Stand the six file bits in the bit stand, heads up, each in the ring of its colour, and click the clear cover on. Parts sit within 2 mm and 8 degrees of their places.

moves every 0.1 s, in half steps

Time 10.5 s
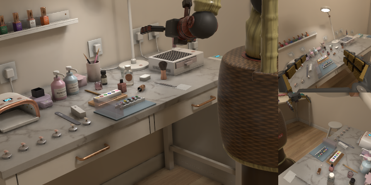C520 R511583634459527587590528533132e577470599

R503496500500500500460
R499498506496508505460
R494498512490520513460
R489500516485528517500
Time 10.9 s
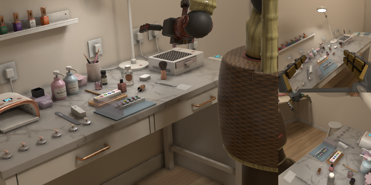C520 R510583636466529589591534524131e575470599

R486500518483530518500
R486502521482532519460
R486502524482532519460
R484506525482532519460
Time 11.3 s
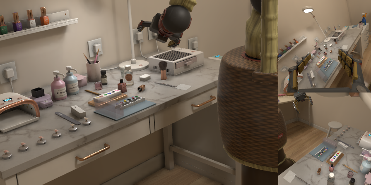C520 R507584640482537591589547499099e571471600

R484508525485530519460
R482512526485530519460
R482514529483532518460
R480516530482532519460
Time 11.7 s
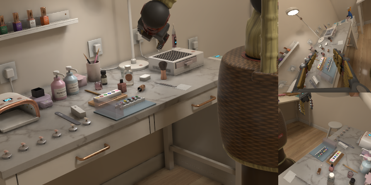C520 R502587646497546589579556474062e566472603

R479520532482530519460
R479522532483530521460
R480524533485530519462
R477528533485532519500
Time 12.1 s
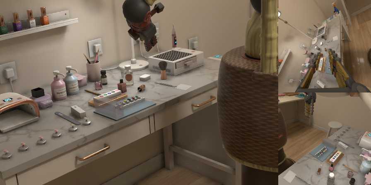C520 R497592652509556583563561452026e559474606

R477532533482530519500
R477534533482530519500
R479534534483530521500
R480538533483532521500
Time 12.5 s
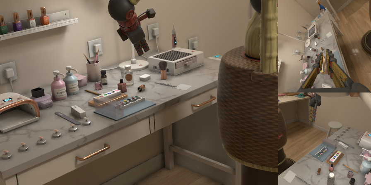C520 R492600659518567572542561433010e553477611

R480540533483532521500
R482542532482530519500
R482542532483530518500
R482542529485530519500
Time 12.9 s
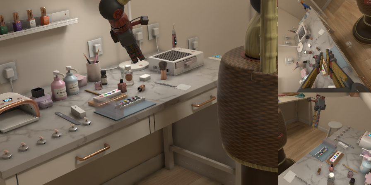C520 R488608665523576561521557420010e546480618

R482544529483532521500
R484544528483532521500
R485544527483532521500
R486544524483530521500
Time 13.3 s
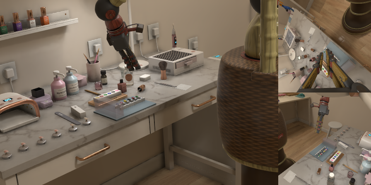C520 R484618671524586544492547412010e541485625

R487542523483530521500
R489542521482530519500
R492540519483532521500
R493540518483532521500
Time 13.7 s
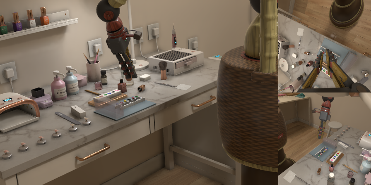C520 R481627675520594528467534412010e539488632

R494538515485532519500
R495536514482530519500
R497534510482530519500
R499532511483532521500
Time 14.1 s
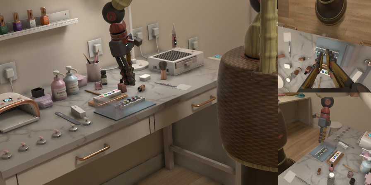C520 R480635678512598513445518418010e538491639

R499530508485532519500
R501532507485530519500
R501536504485528517500
R502530503490520513500
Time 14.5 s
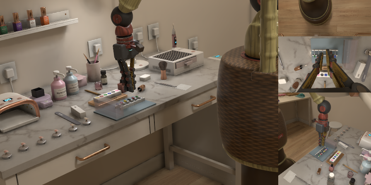C520 R479643679502600501429502430010e539494645

R501514502495510506500
hold
hold
hold
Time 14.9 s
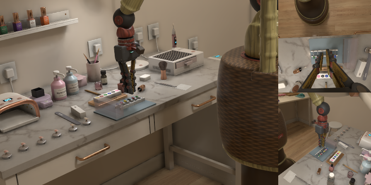C520 R479644679500600500427500432010e539495646

hold
hold
R506494501
hold
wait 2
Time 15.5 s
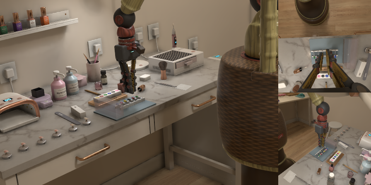C520 R480643679500600500427500432010e540495646

R504500502
R520512513503500498500
R536526523505500494500
R546534530508500491500
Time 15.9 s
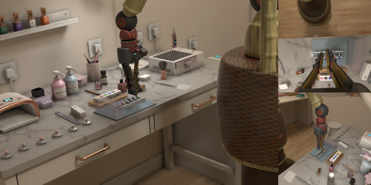C520 R484647682503600502427504432010e539496647

R542534531508502491500
R527528522
R510520513
R498510507
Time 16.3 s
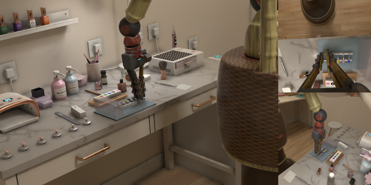C520 R488653686506600505427508433010e538500650

R495504506
R495500509
R495498509
hold
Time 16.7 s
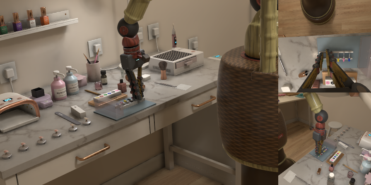C520 R486653687506600505427508433010e537501651

R500496503
R503490500
R505486496
R510488480498500504500
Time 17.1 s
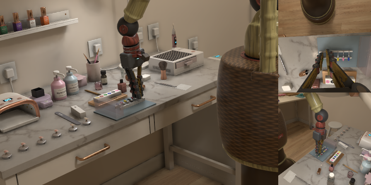C520 R486652687506600506427508433010e537501651

R518494461495500506500
R521498448492500509500
R518500451492500509500
R511510469
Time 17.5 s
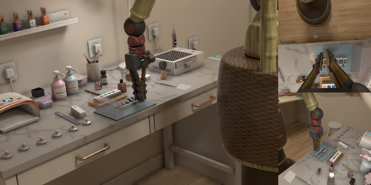C520 R489652678501600501426501432010e541497648

R505520491497500502500
R495516506
R491508512
R495500509
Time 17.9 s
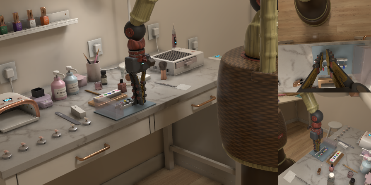C520 R488656679500600500426500432010e539500649

R501496504
R508496497
R506496485
R482498463
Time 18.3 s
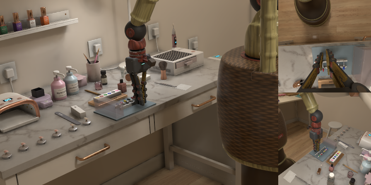C520 R489656678500600500426500432010e539500649

R451496450
R450496465
R474498490
R493496508
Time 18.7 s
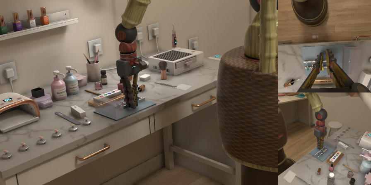C520 R480656671501600501426501432010e535501645

hold
R508496497
R509498488
R494498476
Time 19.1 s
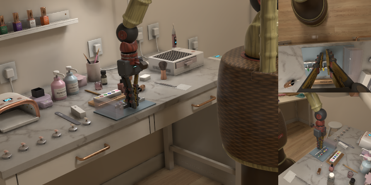C520 R481656670500600500426500432010e535501645

R478496474
R475496484
R486498498
R495498506
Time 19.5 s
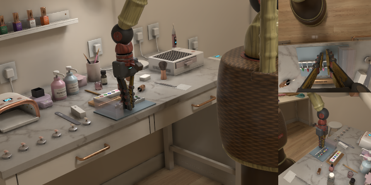C520 R477656668500600500426500432010e533502643

R498496507
R506496498
R516496495
R537496512
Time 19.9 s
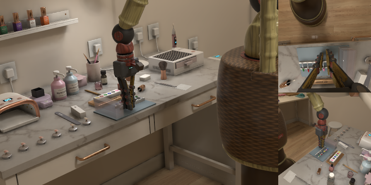C520 R478656667500600500426500432010e533501643

R555496538
R567496557
R566496563
R565498561
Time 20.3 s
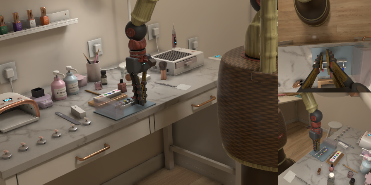C520 R491656679500600500426500432010e539499648

R560498558
R536496540
R512496521
R495496509
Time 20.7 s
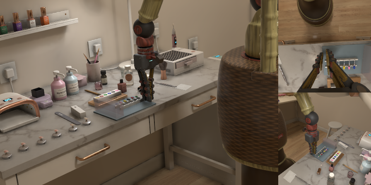C520 R496656686500600500426500432010e543498653

hold
R502486499499500498500
R506472495495500496500
R503466500486500488500
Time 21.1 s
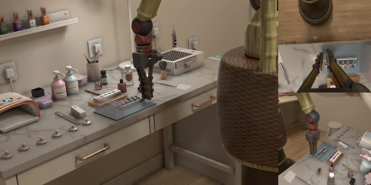C520 R496653685502600498426500432010e543497653

R493472508476500478500
R479476516471500472500
R470478523470500470500
R464480528468500472500
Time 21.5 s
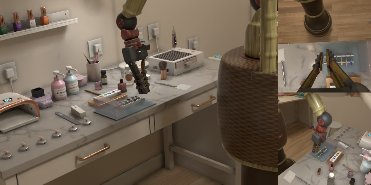C520 R492648689520596479427501432010e536503661

R462488529469500473500
R467498526470500475500
R473506521472500474500
R481514515472500474500
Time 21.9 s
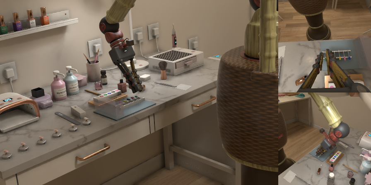C520 R485648694537584461427501432010e525519671

R486518511473500475500
R495516506478500482500
hold
hold
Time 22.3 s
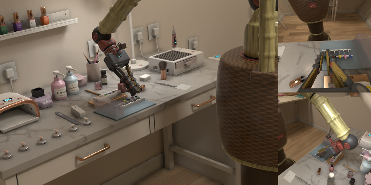C520 R483651695546574451427500432010e519536677

hold
hold
hold
hold
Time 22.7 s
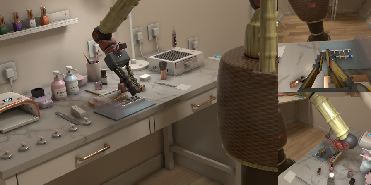C520 R483651695546574451427500432010e519536677

R500498500
R500498500
hold
hold
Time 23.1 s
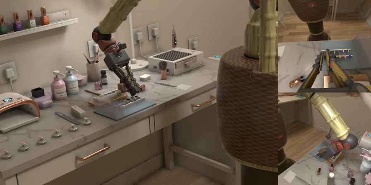C520 R483651695546574451427500432010e518537677

Re503534498
R501502502
R500510503
R501512502
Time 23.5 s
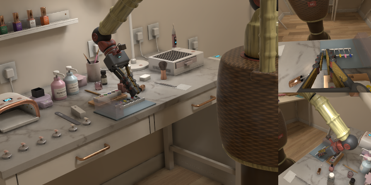C520 R483653696546574451427500432010e518538677

R503510500
R503506500
R503504500
R503502500
